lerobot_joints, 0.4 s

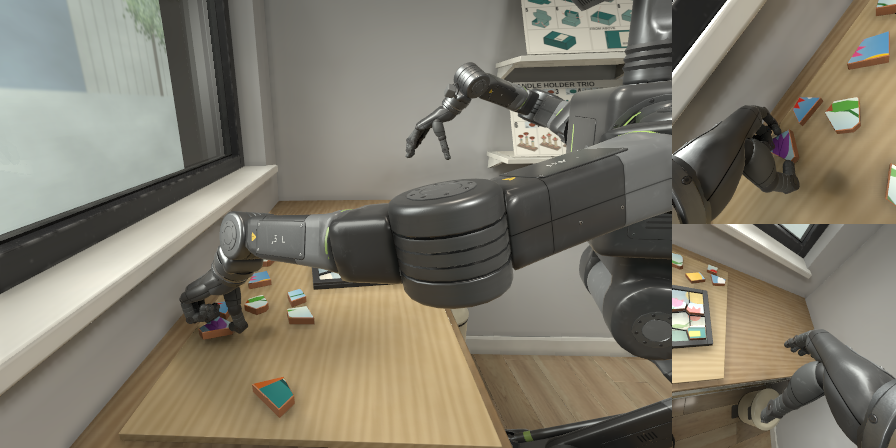R joints 128 80 -101 131 -104 88 -116, 394 -336 256, -1 0 -100, 97 -26 -1, 96, tips 15 -12 123, 21 106 124, 4 106 125, -13 107 122, -28 104 102. L joints 81 45 -89 68 69 -44 25, 655 312 26, 1 0 -100, -99 11 -1, 27, tips 17 -18 107, 16 -76 108, 6 -44 70, -10 -40 62, -21 -39 56. Torso joints 260. Base. Camera 254 754 395, 35 -88 -31, -93 -36 -3
{"right_j1.pos": 127.8, "right_j2.pos": 80.2, "right_j3.pos": -100.8, "right_j4.pos": 130.7, "right_j5.pos": -104.2, "right_j6.pos": 87.7, "right_j7.pos": -116.1, "right_grip.pos": 100, "right_thumb_x.pos": 14.9, "right_thumb_y.pos": -12.0, "right_thumb_z.pos": 123.1, "right_index_x.pos": 21.1, "right_index_y.pos": 105.6, "right_index_z.pos": 124.2, "right_middle_x.pos": 4.0, "right_middle_y.pos": 106.3, "right_middle_z.pos": 125.3, "right_ring_x.pos": -12.5, "right_ring_y.pos": 106.7, "right_ring_z.pos": 121.6, "right_little_x.pos": -28.1, "right_little_y.pos": 104.4, "right_little_z.pos": 102.2, "left_j1.pos": 80.8, "left_j2.pos": 44.5, "left_j3.pos": -89.0, "left_j4.pos": 67.7, "left_j5.pos": 68.9, "left_j6.pos": -43.9, "left_j7.pos": 25.2, "left_grip.pos": 28, "left_thumb_x.pos": 16.5, "left_thumb_y.pos": -17.7, "left_thumb_z.pos": 106.9, "left_index_x.pos": 16.2, "left_index_y.pos": -76.3, "left_index_z.pos": 107.9, "left_middle_x.pos": 6.3, "left_middle_y.pos": -43.8, "left_middle_z.pos": 69.9, "left_ring_x.pos": -10.0, "left_ring_y.pos": -40.0, "left_ring_z.pos": 62.2, "left_little_x.pos": -20.8, "left_little_y.pos": -39.3, "left_little_z.pos": 56.1, "t1.pos": 259.9, "forward.pos": 0.0, "left.pos": 0.0, "turn_left.pos": 0.0}

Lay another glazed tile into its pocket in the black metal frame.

{"right_j1.pos": 127.9, "right_j2.pos": 80.2, "right_j3.pos": -100.7, "right_j4.pos": 130.7, "right_j5.pos": -104.1, "right_j6.pos": 87.8, "right_j7.pos": -116.1, "right_grip.pos": 100, "right_thumb_x.pos": 14.9, "right_thumb_y.pos": -12.0, "right_thumb_z.pos": 123.1, "right_index_x.pos": 21.1, "right_index_y.pos": 105.6, "right_index_z.pos": 124.2, "right_middle_x.pos": 3.9, "right_middle_y.pos": 106.3, "right_middle_z.pos": 125.3, "right_ring_x.pos": -12.6, "right_ring_y.pos": 106.7, "right_ring_z.pos": 121.6, "right_little_x.pos": -28.2, "right_little_y.pos": 104.3, "right_little_z.pos": 102.2, "left_j1.pos": 87.7, "left_j2.pos": 45.2, "left_j3.pos": -91.5, "left_j4.pos": 80.8, "left_j5.pos": 60.0, "left_j6.pos": -55.8, "left_j7.pos": 48.1, "left_grip.pos": 13, "left_thumb_x.pos": 16.3, "left_thumb_y.pos": -22.4, "left_thumb_z.pos": 105.9, "left_index_x.pos": 17.3, "left_index_y.pos": -71.2, "left_index_z.pos": 106.2, "left_middle_x.pos": 6.3, "left_middle_y.pos": -43.8, "left_middle_z.pos": 65.8, "left_ring_x.pos": -9.9, "left_ring_y.pos": -40.9, "left_ring_z.pos": 57.7, "left_little_x.pos": -20.6, "left_little_y.pos": -39.4, "left_little_z.pos": 53.3, "t1.pos": 259.1, "forward.pos": -0.1, "left.pos": -0.1, "turn_left.pos": 0.0}
